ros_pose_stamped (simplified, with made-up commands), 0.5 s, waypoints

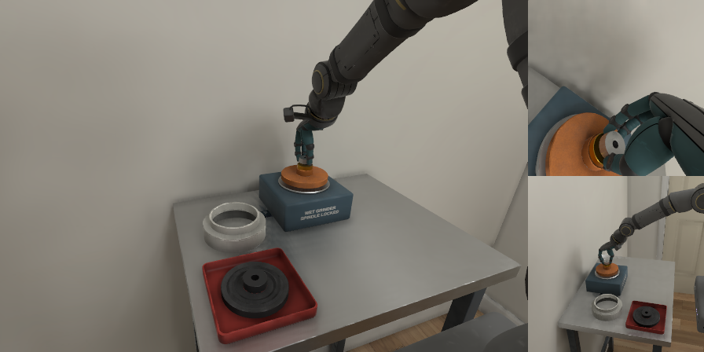R 593 -44 132, 0 1 -100, 97 -23 0, 19, tips 3 23 103, 20 52 105, 3 57 105. Base. Camera 25 270 374, 85 -33 -41, -35 -94 2
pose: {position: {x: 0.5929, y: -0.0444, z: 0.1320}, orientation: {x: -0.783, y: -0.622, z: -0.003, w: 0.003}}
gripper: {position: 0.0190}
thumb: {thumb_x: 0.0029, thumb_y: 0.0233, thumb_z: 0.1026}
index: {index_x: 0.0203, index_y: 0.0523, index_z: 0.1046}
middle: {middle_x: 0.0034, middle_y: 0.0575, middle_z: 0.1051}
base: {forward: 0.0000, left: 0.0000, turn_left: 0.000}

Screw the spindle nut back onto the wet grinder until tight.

pose: {position: {x: 0.5931, y: -0.0469, z: 0.1325}, orientation: {x: -0.819, y: -0.573, z: 0.000, w: 0.000}}
gripper: {position: 0.0033}
thumb: {thumb_x: 0.0249, thumb_y: 0.0663, thumb_z: 0.0756}
index: {index_x: 0.0166, index_y: 0.0242, index_z: 0.0888}
middle: {middle_x: 0.0044, middle_y: 0.0375, middle_z: 0.0961}
base: {forward: -0.0001, left: 0.0001, turn_left: 0.000}
